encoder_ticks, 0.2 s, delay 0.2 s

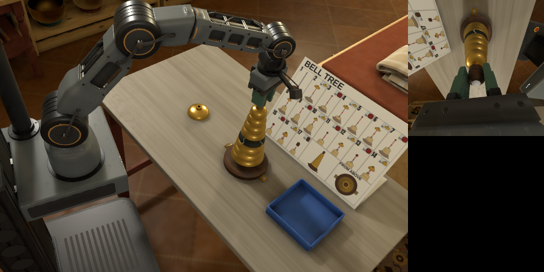R joints 12 31 73 0 76 -124, 577 -110 1033, 0 1 -100, -93 -37 0, 28. Torso joints 458. Base. Camera 54 -736 1734, 33 58 -74, 91 -41 8
2186,2406,2880,2052,2908,637,28,458,0,0,2048

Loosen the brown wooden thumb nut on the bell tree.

2188,2408,2877,2056,2908,159,43,458,0,0,2048
